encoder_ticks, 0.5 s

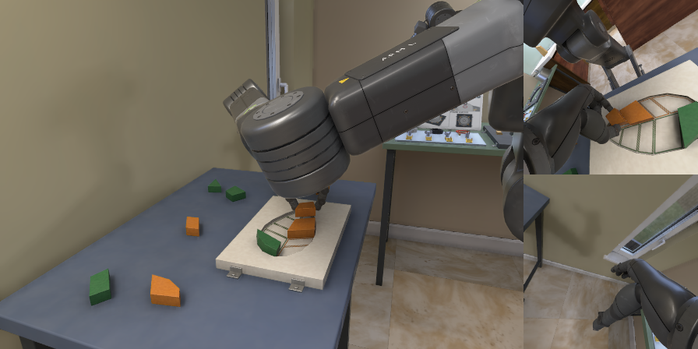R joints 121 110 -109 134 -112 74 -143, 313 -430 1068, 0 0 -100, 98 -17 0, 96, tips 15 -12 123, 21 106 124, 4 106 125, -13 107 122, -28 104 102. L joints 58 36 -69 92 103 -103 -103, 345 150 912, -3 -1 -100, 93 35 -4, 16, tips 15 -25 124, 15 -67 125, 6 -45 63, -10 -42 56, -22 -41 51. Torso joints 361. Camera 84 748 1201, 49 -81 -33, -86 -51 -3
3426,3295,805,3576,774,2889,418,96,15,-12,123,21,106,124,4,106,125,-13,107,122,-28,104,102,2712,2456,1263,3093,3215,879,870,16,15,-25,124,15,-67,125,6,-45,63,-10,-42,56,-22,-41,51,361

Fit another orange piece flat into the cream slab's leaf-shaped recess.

3426,3295,805,3576,774,2889,418,96,15,-12,123,21,106,124,4,106,125,-13,107,122,-28,104,102,2700,2450,1260,3075,3206,887,846,1,14,-35,122,17,-56,123,6,-45,63,-11,-42,56,-22,-42,50,361
